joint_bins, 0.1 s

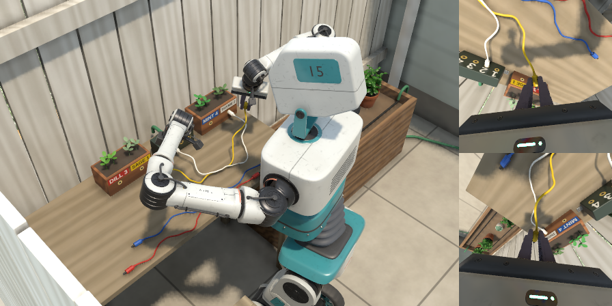R joints 114 49 -101 124 -94 97 -44, 434 -247 163, 29 -25 -92, 88 45 16, 14. L joints 111 38 -103 109 -98 82 -84, 523 169 159, 40 9 -91, -41 91 -9, 14. Torso joints 361. Base. Camera -405 1078 1511, 40 -57 -71, -83 -55 -2

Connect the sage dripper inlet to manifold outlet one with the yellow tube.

126 118 128 125 124 119 124 0 125 128 129 122 128 121 113 1 128 128 128 128
